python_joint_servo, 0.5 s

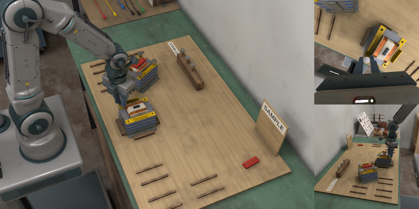R joints -11 5 -4 139 0 36 154, 366 36 117, 0 0 -100, 53 -85 0, 20. Torso joints 457. Base. Camera 143 -849 1138, 25 61 -76, 92 -39 -1
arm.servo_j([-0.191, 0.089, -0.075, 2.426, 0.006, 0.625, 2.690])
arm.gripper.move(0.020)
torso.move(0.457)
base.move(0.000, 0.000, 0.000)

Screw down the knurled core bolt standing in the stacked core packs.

arm.servo_j([-0.135, 0.085, -0.018, 2.425, 0.001, 0.628, 1.927])
arm.gripper.move(0.034)
